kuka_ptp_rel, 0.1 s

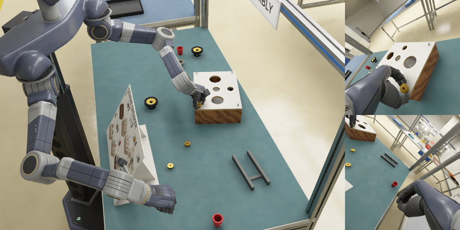R joints 57 73 -61 57 86 -77 -48, 590 -403 1062, 0 0 -100, 77 64 0, 0, tips 15 43 124, 24 50 125, 6 51 125, -10 41 60, -21 41 55. L joints 31 65 -92 80 36 -106 126, 521 228 936, 0 0 -100, -22 -98 0, 27, tips 15 -26 125, 24 -68 126, 7 -68 126, -10 -40 66, -21 -39 60. Torso joints 674. Base. Camera 858 -915 2012, -28 67 -69, 94 34 -5

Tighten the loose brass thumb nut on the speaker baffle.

R: PTP_REL {A1 -0.05, A2 0.01, A3 0.01, A4 -0.10, A5 0.01, A6 0.01, A7 -0.05}
L: PTP_REL {A1 -0.05, A2 0.02, A3 0.00, A4 -0.07, A5 0.02, A6 0.02, A7 -0.01}
L: GRIP(27.1)
